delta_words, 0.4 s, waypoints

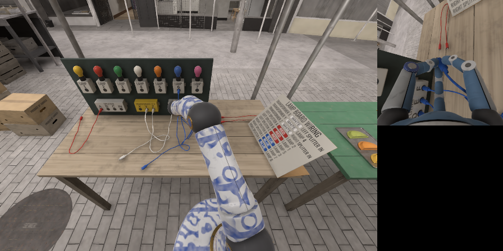R 107 585 681, 70 53 48, -26 81 -52, 11, tips 0 -11 146, 15 4 146, -13 4 146. Base. Head 0 46. Camera 774, 0 72 70, 100 0 0

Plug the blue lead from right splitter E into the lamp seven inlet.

R left 45 up 65 away 69 tipnear 2 ccw 39 tipright 5 close 11t500501499i493498497m507497497 B500500500
